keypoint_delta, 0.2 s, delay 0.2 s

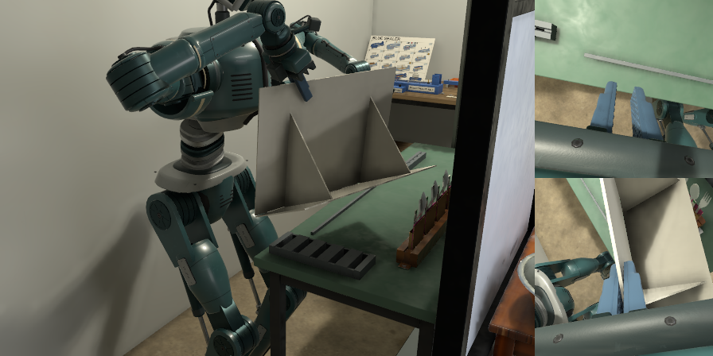R 80 242 1194, 40 82 40, 60 10 -80, 3. L 324 473 1648, 23 96 -15, -56 1 -83, 18. Base. Camera 623, 0 34 94, 100 1 0

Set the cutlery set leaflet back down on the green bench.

R566500564494502502492500513 L500500500500500500500500500 B500500500
